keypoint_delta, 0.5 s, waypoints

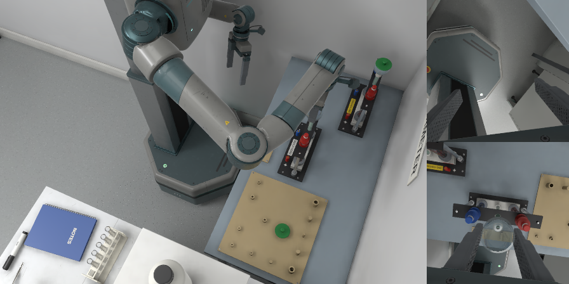R 264 1228 716, 0 100 0, -41 0 -91, 53. L 6 1472 1060, -13 92 -36, 38 -29 -88, 128. Base. Camera 2309, -5 89 45, 100 6 0

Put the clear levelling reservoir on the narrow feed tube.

R500508501496500489505500507 L500500499498500501501500502 B500500500
